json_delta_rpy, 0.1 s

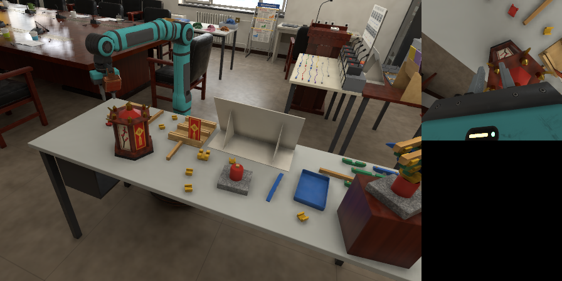R 546 -255 1033, 0 0 -100, -64 77 0, 32. Camera 1557 223 1518, -83 0 -56, -5 100 7

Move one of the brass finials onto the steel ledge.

{"arm": {"position": {"x": 4.3, "y": 6.2, "z": -1.9}, "rotation": {"roll": -0.1, "pitch": 0.1, "yaw": 2.4}}}
